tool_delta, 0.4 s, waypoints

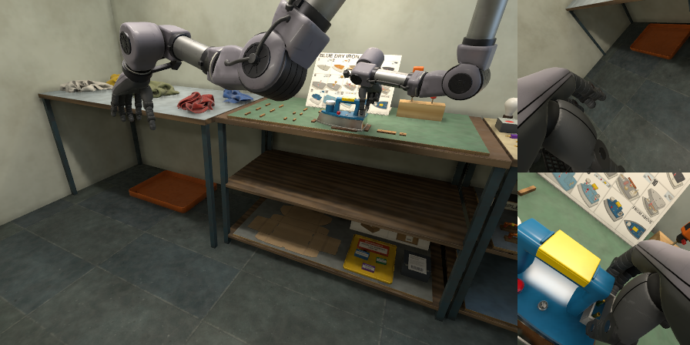R 429 275 1174, 0 100 0, 48 0 88, 37, tips 14 21 124, 23 72 125, 5 72 125, -12 43 56, -28 40 51. L -309 210 756, 0 100 0, 68 0 -74, 96, tips 15 12 123, 26 -105 124, 5 -106 125, -16 -106 122, -40 -102 103. Base. Camera 1141, 0 43 90, 100 -1 0

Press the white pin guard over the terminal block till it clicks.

R499499500500500500502t500499500i500501500m500501500r500500500l500499500 L500500500 B500500500
